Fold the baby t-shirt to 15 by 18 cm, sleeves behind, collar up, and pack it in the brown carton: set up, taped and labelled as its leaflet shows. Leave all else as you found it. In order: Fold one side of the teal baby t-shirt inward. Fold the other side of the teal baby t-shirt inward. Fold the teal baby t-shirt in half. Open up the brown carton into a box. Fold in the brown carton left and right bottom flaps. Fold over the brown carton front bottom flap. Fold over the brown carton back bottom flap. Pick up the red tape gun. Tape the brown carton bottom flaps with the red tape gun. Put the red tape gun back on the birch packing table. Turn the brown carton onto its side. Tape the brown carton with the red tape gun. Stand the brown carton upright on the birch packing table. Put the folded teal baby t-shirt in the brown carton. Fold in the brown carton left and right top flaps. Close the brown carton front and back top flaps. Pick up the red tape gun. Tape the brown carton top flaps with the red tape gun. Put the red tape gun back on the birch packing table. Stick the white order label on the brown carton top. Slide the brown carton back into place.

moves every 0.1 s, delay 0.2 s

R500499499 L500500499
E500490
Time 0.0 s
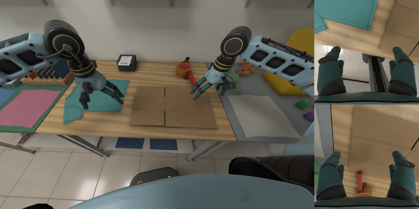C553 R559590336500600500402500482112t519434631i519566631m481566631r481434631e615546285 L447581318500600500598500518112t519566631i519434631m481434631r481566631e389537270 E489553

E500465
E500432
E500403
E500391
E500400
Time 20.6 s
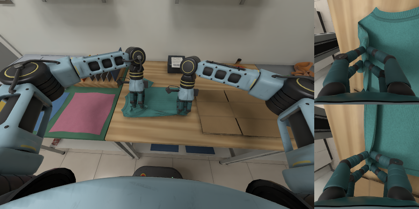C554 R532612321497591459505541591000t519499630i519515630m481515630r481499630e592553295 L477607330497590457506543590000t519507631i519491632m481485630r481501630e418550306 E503554

R501502505492500500500 L501511515493500501500
R500503504493500500500 L501511513494500501500
R500503504494500500500 L501511511495500500500
R500503503495500500500 L501510509496500500500
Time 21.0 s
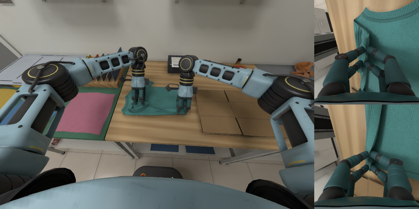C554 R532612323497587450505550586000t519499630i519514630m481515630r481499630e588555297 L477610336497586449505551586000t519506631i519490632m481485630r481501630e427553308 E503554

R500503503496500500500 L500509506497500500500
R500502502497500500500 L500506504498500500500
hold
R500500499
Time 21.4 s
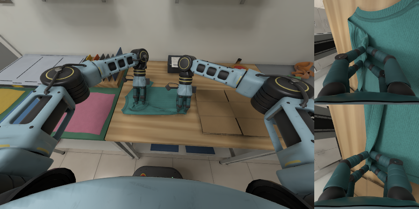C554 R532613324497583444505556583000t519499630i519514630m481515630r481499630e584556298 L478614339497583444505556583000t519506631i519490632m481485630r481501630e434556309 E503554

hold
hold
hold
R500499500i500465478r500533472 L500499499t500473483i500540470m500535478r500468473
R500498500t500513491i500474486m500474486r500522483 L500498500t500483489i500529481m500526486r500479483
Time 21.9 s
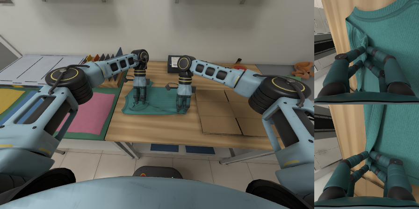C554 R532613325497582443505557582000t519499630i519514630m481515630r481499630e583557298 L478615340497582443505557582000t519506631i519490632m481485630r481501630e436556309 E503554

R500497500t500493499i500494497m500493497r500497497 L500497500t500503498i500505495m500507497r500503497
R500497500t500478501i500509501m500508501r500478501 L500497500t500517500i500487499m500492501r500521501
R500497500t500476502i500513502m500511502r500475501 L500497499t500519501i500483500m500488502r500524502
R500497500t500480501m500514502r500475501 L500497499t500517501i500482501m500486502r500523501
R500497499t500493500i500507501m500507501r500489500 L500496499t500507500i500491500m500492501r500511500
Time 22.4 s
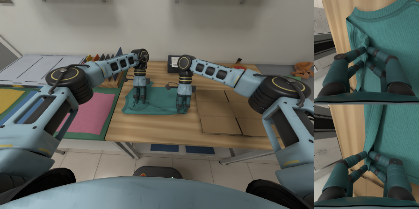C554 R532613325497582443505557582005t519491629i519513629m481514629r481494629e583556298 L478614340497582443505557582004t519511630i519490630m481487629r481507629e436556309 E503554

R500497499r500497500 Lt500501500i500497500m500498500r500503500
R500497499t500502500r500502500 L500496500
R500497500 Lt500497499i500504499m500505499r500496499
R500497500 L500497500t500499500i500501500m500501500r500499500
